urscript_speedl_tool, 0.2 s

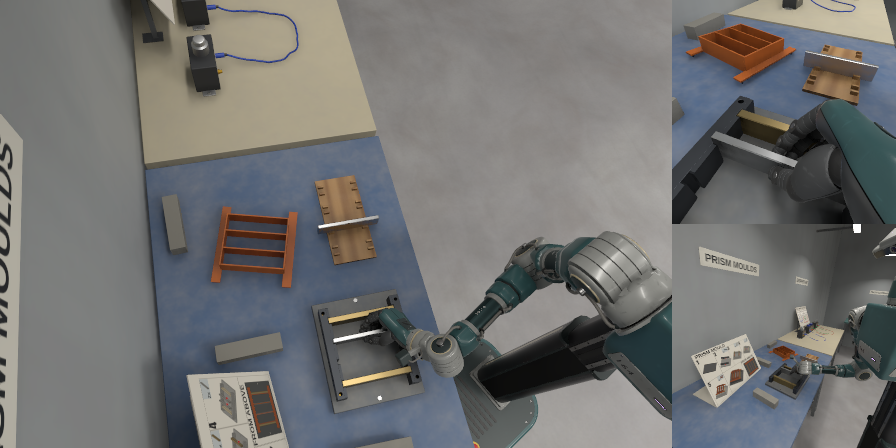R 177 1235 275, -55 83 -10, -28 -7 96, 4, tips 15 36 124, 22 56 125, 4 55 125, -12 55 122, -27 58 109. Base. Camera 1294, 7 91 42, 100 -8 0

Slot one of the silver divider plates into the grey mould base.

speedl(in_tool([-0.033, -0.004, 0.053, 0.00, 0.00, 0.00]), a=5)
rq_move(255)
set_thumb([-0.007, -0.051, 0.021])
set_index([0.005, 0.033, 0.014])
set_middle([-0.002, 0.024, 0.012])
set_ring([0.000, 0.000, 0.000])
set_little([0.000, 0.000, 0.000])
set_base([0.000, 0.000, 0.00])
